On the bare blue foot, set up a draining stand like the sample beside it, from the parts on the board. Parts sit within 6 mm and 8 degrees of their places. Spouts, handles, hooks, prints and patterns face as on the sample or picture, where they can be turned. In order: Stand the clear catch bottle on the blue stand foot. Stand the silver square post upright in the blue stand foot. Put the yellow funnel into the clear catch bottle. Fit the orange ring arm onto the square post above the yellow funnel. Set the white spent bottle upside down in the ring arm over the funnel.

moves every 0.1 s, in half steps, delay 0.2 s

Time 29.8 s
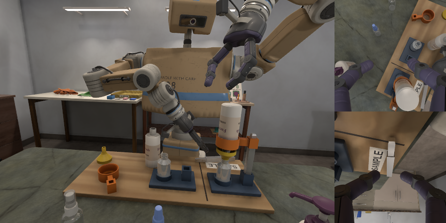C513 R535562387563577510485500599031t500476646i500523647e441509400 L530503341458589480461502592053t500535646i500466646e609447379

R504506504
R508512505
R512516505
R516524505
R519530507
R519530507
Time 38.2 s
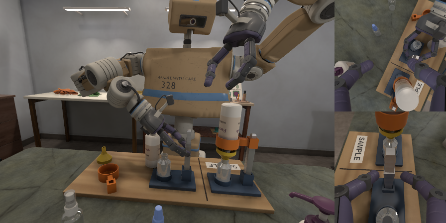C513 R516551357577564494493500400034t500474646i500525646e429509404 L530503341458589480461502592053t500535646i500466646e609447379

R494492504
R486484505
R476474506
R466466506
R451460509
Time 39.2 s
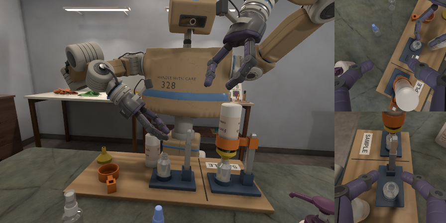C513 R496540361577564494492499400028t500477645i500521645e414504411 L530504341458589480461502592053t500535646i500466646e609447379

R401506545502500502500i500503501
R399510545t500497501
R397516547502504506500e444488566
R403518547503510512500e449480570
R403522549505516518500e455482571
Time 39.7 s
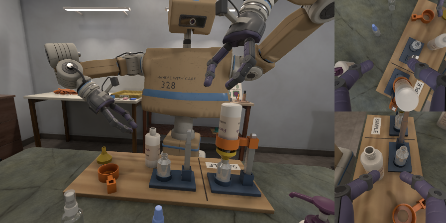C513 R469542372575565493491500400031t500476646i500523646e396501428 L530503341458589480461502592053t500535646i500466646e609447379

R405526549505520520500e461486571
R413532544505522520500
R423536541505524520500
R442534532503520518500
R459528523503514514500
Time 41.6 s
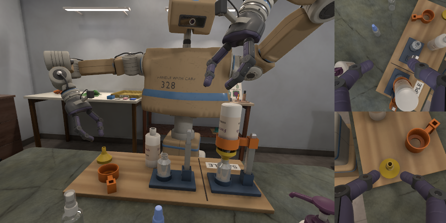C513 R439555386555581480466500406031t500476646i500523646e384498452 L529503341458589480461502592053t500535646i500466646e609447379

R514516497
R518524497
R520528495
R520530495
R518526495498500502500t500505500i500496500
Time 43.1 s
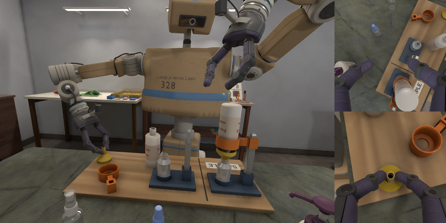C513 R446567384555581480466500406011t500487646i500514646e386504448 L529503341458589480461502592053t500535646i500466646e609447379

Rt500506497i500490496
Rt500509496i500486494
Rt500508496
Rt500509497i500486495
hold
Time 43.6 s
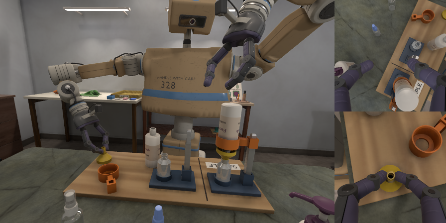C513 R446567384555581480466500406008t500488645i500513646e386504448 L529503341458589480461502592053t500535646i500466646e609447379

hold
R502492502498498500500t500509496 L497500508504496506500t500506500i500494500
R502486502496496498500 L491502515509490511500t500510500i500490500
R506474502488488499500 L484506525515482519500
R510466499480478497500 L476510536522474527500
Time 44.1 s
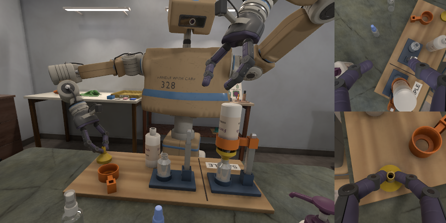C513 R446566384555581480467499406008t500488646i500513646e386504448 L528504342455588482458498591063t500540646i500461646e610448378

R516458499468464496500 L467514546532468532500
R522454496456454495500 L462516555539464537500
R528452496445448494500 L458518557545464539500
R532452496437444494500 L456518559549464541500
R536454496434444497500 L454520555551466539500
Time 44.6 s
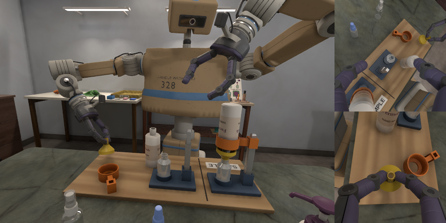C513 R451555383566571475499467405008t500488646i500513646e385502452 L518508354436576490440459569072t500545646i500456646e617460374

R538456493432446497500e499498508 L452522553555468536500e511562481
R540458493428450497500 L451524547554472534500e501562482
R542460493426454497500 L454522537548478531500e497564482
R544460493424458499500 L460520529542482525500e493556484
R543460491424462499500 L469516520533488518500e491548487
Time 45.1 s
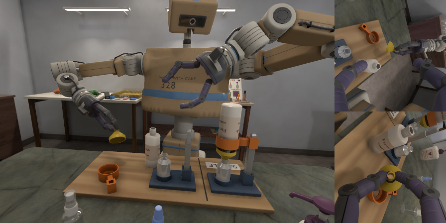C513 R461544381580552470534420451008t500488646i500513646e384503455 L505513367417555501446419523072t500545646i500456646e619476369

R544460493422464499500 L483508511519494511500e493528492
R544460493418468500500
R544464495418474500500
R546462493416476500500
R542464493420480501500 L502498502
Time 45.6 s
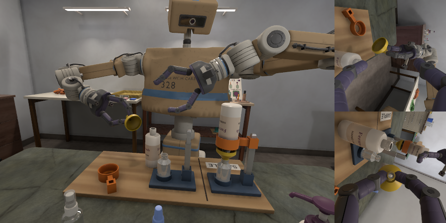C513 R472534378590529467539411526008t500488646i500513646e385506454 L500516370412548504453412507072t500545646i500456646e618481367

R538466493426486501500
R532470496436490500500
R524476496452494501500
R514484499472496500500
hold
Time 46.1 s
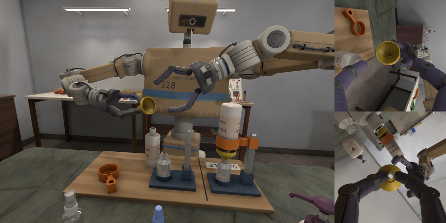C513 R481526376594510466533444576008t500488646i500513646e387512451 L500516370412548504453412507072t500545646i500456646e618481367

R502498502
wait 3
R500498502 L504498502
hold
R500498502
hold
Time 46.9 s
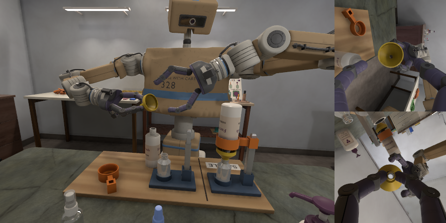C513 R481525376594508467532447579008t500488646i500513646e388512450 L501516369412548504453412507072t500545646i500456646e618481367

hold
L498500502
L492502503500498500500
L482508503
L476512504502498502500
L470514506
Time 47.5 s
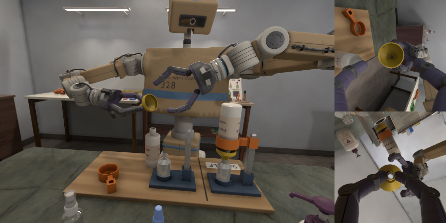C513 R481525376594509467532447579008t500488646i500513646e388512450 L499517370412548503453412507072t500545646i500456646e616482367

L468514506t500495500i500505500
L472514504500500502500
L480510503t500495500i500505500
L490504503t500495500i500505500
Lt500495500i500505500
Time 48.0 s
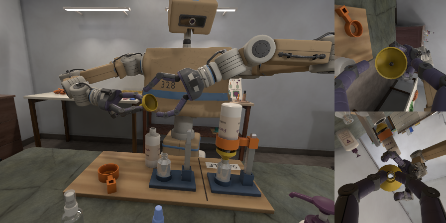C513 R481525376594508467532447579008t500488646i500513646e388512450 L491521370412546504454411506063t500540646i500460646e609485364

Lt500499500i500502500
Lt500496500i500507500
Lt500495500i500505500
Li500505500
Lt500499500i500505500
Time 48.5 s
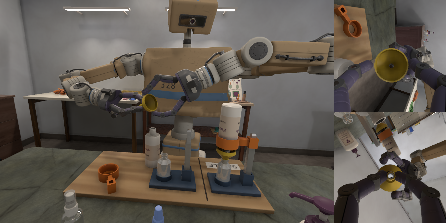C513 R481525376594508467532447579008t500488646i500513646e388512450 L491521370411546504454411506050t500534646i500467646e609486364

Lt500497499i500505499
Lt500493499i500510498
Lt500489498i500515497
Li500514497
Lt500489498i500515497
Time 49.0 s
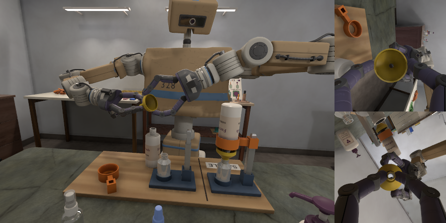C513 R481525376594508467532447579008t500488646i500513646e388512450 L491521370411546504454411506047t500532646i500469646e609486364

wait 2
Rt500504498i500493497
Rt500501500i500499500
Rt500498500i500502500
Rt500496500i500504500
Rt500490500i500509500
Rt500490500
Rt500494500
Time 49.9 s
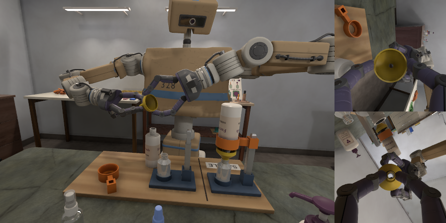C513 R481525376594508467532447579015t500484646i500516646e388512450 L491521370411546504454411506046t500532646i500469646e609486364

Ri500502500
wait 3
R500498502
R494496504
R484496507
R475496512
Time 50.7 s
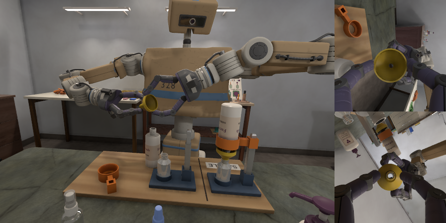C513 R481525376594508467532447579030t500477646i500523647e387512451 L491521370411546504454411506046t500532646i500469646e609486364

R467494514
R465494514 L502500500494502498500
R467494514 L506504498484506495500
R477494512 L510510493471514488500
R490496507 L515514489459520483500
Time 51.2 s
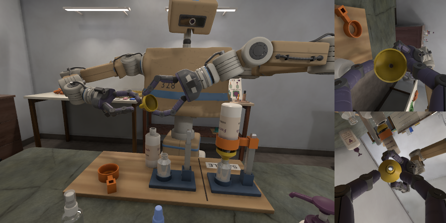C513 R473525379594509467533447579030t500477646i500523647e385509457 L491521370412547503453412509046t500532646i500469646e608485364

L519518483446528478500
L523522480440534474500
L523524478438540470500
L523526480440544470500
L521526481442546470500e466454506
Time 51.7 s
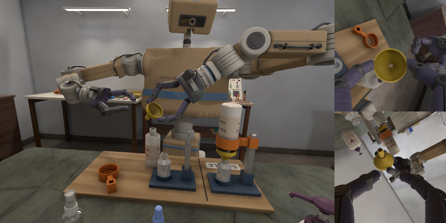C513 R471525380594508467532447579029t500477646i500523647e385508458 L495527366422563499447436556046t500532646i500469646e604476364

Re500494494 L519530483444548468500
L517532485452546469500
L515534487460540473500
L515534489468532478500
L512530493479522485500
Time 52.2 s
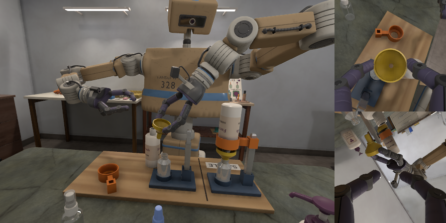C513 R470524380594508467532447579029t500477646i500523647e384507458 L500536360440580493469485594046t500532646i500469646e595466365

L508522495489512493500
hold
hold
L502496502500500500500
hold
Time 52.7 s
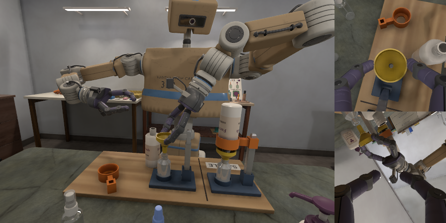C513 R471524380594508467532447579029t500477646i500523647e384507458 L502542358446584490482500598046t500532646i500469646e593467365

hold
L502498504498500500500
L502500504
L502502504496500498500
L500506504
L500508504498500498500
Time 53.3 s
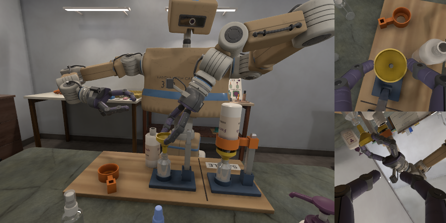C513 R471525380594508467532447579029t500477646i500523647e384507458 L502543359447584489482501598046t500532646i500469646e592466365

L500510502
L502510502
L502508502
L504508502
L504510502
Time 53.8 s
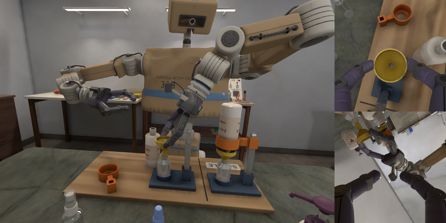C513 R471525380594508467532447579029t500477646i500523647e384507458 L502546359447584488482502598046t500532646i500469646e590468365

L502510502
L502510502
L502508500
L502506500
L502502502
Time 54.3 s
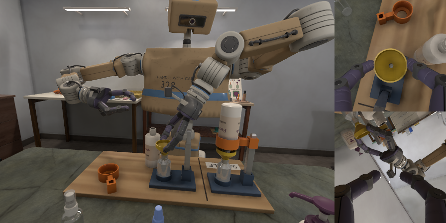C513 R471525380594508467532447579029t500477646i500523647e384507458 L502549359448584488482502598046t500532646i500469646e590470364

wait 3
Lt500495499i500508499
Lt500499500i500501500
Lt500502500i500498500
Lt500504500i500496500
Lt500508500i500492500
Lt500507500
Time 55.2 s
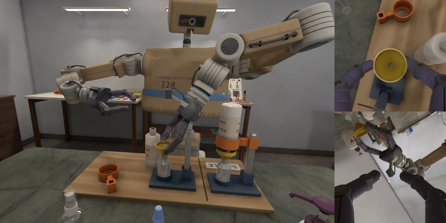C513 R471525380594508467532447579029t500477646i500523647e384507458 L502549359447584488482502598050t500534646i500467647e590470364

L502498502
hold
hold
hold
R500502498500502506500t500495500i500506500 L506490502
R499508492503504512500 L510480503
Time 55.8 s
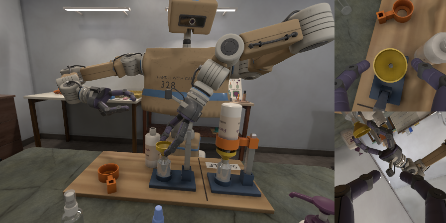C513 R471525380594508467532447579029t500477646i500523647e384507458 L502550359447584488482502598065t500541646i500460647e590470364

R497516484505508520500 L518466505
R496526476506512526500i500502500 L526456506
R492534470508514534500 L537440508
R490540465511516541500 L545428509
R489544461511518545500 L555418506
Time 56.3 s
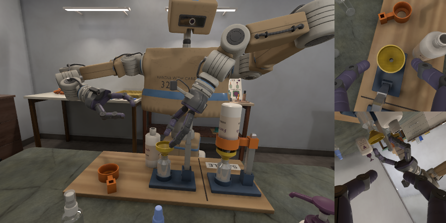C513 R469531374588527461548451573040t500472646i500528647e385505455 L507540360447584488482503598065t500541646i500460647e597465366

R489546459511520547500 L563412506
R489546459511520547500 L568410503
R491546459511518547500 L570412501e569464545
R493548460511518547500 L568416499
R497548460511518547500 L564420502
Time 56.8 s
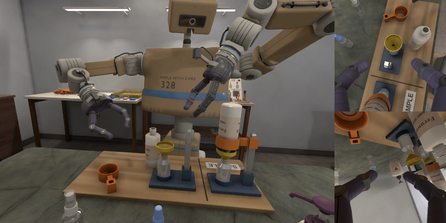C513 R465545363562563453575470559040t500472646i500528647e389501440 L523518360447584488482503598065t500541646i500460647e615454376

R500546464511516543500 L552434500
R502542468511516541500 L540448501
R502536474508514534500 L522470500
R503526482506510526500 L508488501
R501514492505506516500
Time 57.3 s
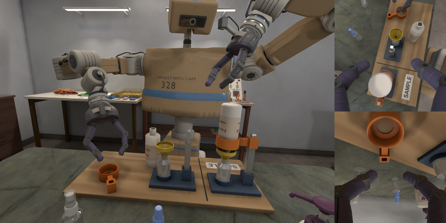C513 R463558354528584454589495546040t500472646i500528647e402497420 L535504360447584488482502598065t500541646i500460647e625451384

R502504500
hold
hold
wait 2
R502502500
R502506498
